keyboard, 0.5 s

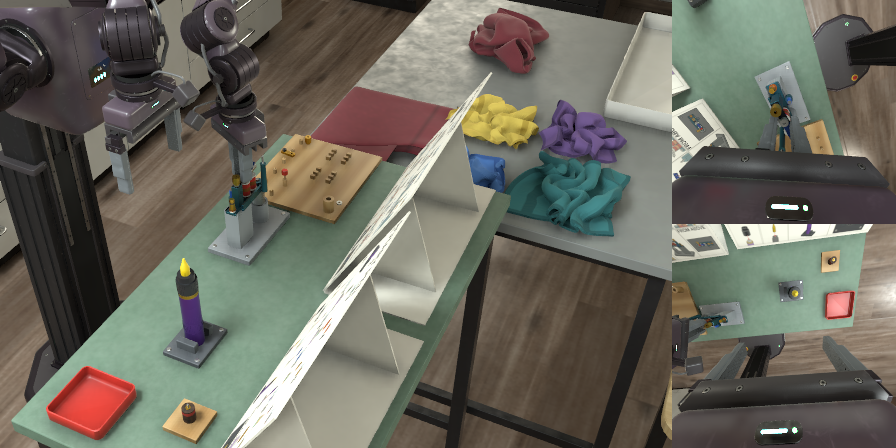R -269 720 1018, 0 100 0, -44 0 -90, 110. L -166 893 1238, 0 100 0, -60 0 80, 17. Base. Camera 1047, 0 63 77, 100 0 0

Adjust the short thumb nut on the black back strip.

L> q35
